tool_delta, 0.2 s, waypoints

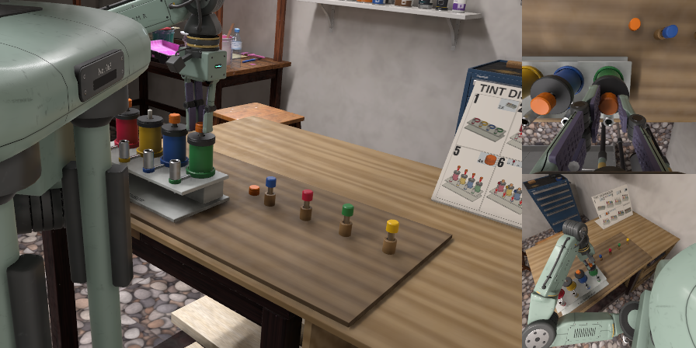R -103 313 1075, 0 100 0, 77 0 -64, 22. Base. Camera 498, 2 36 93, 100 -6 0

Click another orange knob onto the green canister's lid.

R500500506500499500491 B500500500
